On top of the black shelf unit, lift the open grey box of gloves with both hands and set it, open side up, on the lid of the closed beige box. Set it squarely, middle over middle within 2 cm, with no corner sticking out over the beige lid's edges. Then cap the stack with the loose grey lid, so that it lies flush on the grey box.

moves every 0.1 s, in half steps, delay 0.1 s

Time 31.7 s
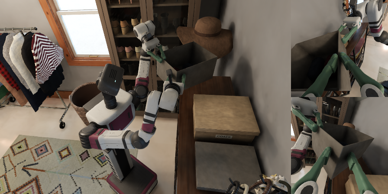C545 R528645429528519594596501472046e475685370 L513638453551543426417505445004e483666527

R467514485496500498500 L472512478500506498500
R476510476496504498500 L484508471502510498500
R489508467498510500500 L501506466502514498500
R507504457498516500500 L525504460502518498500
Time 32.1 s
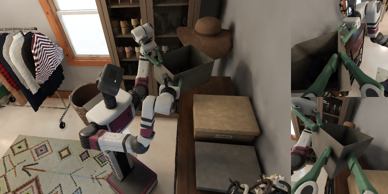C545 R524647424530520593595501470045e474689366 L509640448549543424415504448004e482666528

R522500450498520498500 L545500454502522498500
R530498445498522498500 L552500452502526498500
R532498445498522500500 L554500452500526498500
R530498449500522500500 L552500454500524496500
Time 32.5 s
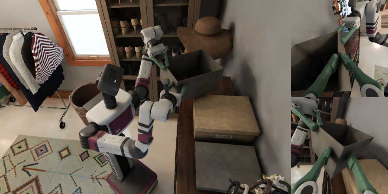C545 R529647413543521588590501456044e473690360 L517640438536544418408504461004e489664524

R526498454500522498500 L547502458500522496500
R523500460498522498500 L543504462500520496500
R523502464498520498500 L543506466500518494500
R524506468500518498500 L544508468500516494500
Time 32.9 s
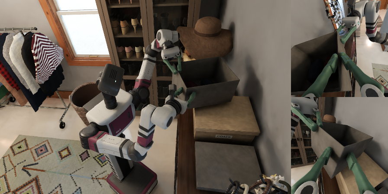C545 R538647400557522579581501441044e471688358 L530640428522544413403504477004e494659518

R526508470500518500500 L542508471498516496500
R522506476500516500500 L536506473498514496500
R515504483498512500500 L528504478498510494500
R506504494498508498500 L511502489498506494500
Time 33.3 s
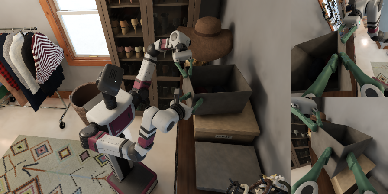C545 R545648392568522570572501431043e471689357 L542641420512543411401505489004e496653510

R496502502500504498500 L498500496498504496500
hold
hold
hold
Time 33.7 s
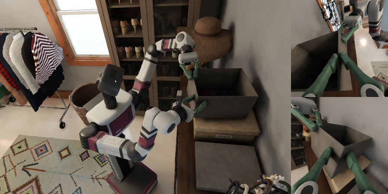C545 R547648389571521567569501427043e471689357 L545641418510543410400505492004e497651507

hold
R493506509 L488502503500502496500
R491508509 L486506503
R489514509 L486512503
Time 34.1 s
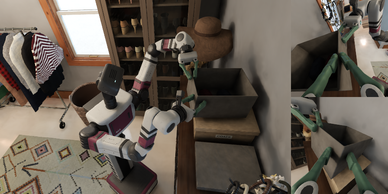C545 R547648390571521567569501427043e471689357 L545642418510543410401506492004e497651507

R489518511 L484518505498502496500
R489520511498500500500 L485520507
R491520511 L487520507
R493516511 L489516507
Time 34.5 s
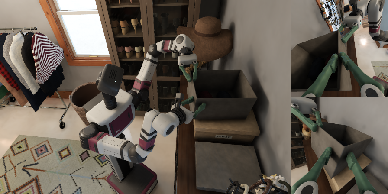C545 R546651389572521566568500427043e472693357 L545645418510543410401507492004e499653509

R495512510502500502519 L490510505
L490506505
L488504505
hold
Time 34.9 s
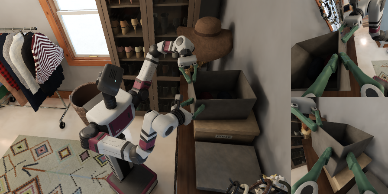C545 R546653390572521566567500426042e472696358 L545647418510543410401507492003e500655510

hold
R493502507500498500500 L487502507500502498500
hold
hold
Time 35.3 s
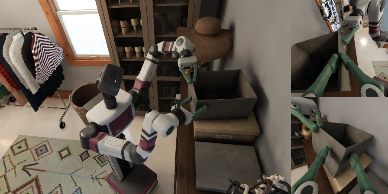C545 R547654390571521567568500427062e472695358 L545647417510543410401507493003e500655510

hold
hold
R490504503
R486502499 L493502507
R479502494 L496502502
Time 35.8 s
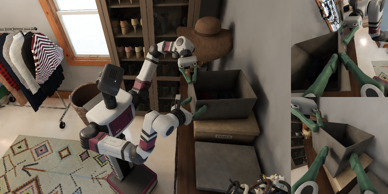C545 R546654390571521567568500427062e472696358 L545647417509543410400507493003e500655510

R467502483 L505500492500502496500
R460502473 L517500481
R464502475 L520500474500502494500
R475502484 L518500476
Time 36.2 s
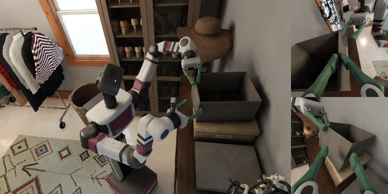C545 R541654385572521566568500427062e470697353 L550647414509543410400508494004e499651505

R486500497 L511500489498500496500
L502502504
R493502513
R493502511
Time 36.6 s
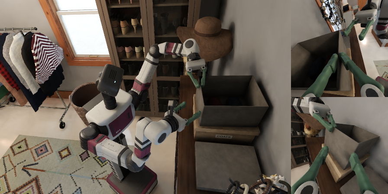C545 R539654383571521567568500427062e469698350 L553647409509543410401510495004e500648500

hold
hold
L490500505498500498500
L491500507498502498500
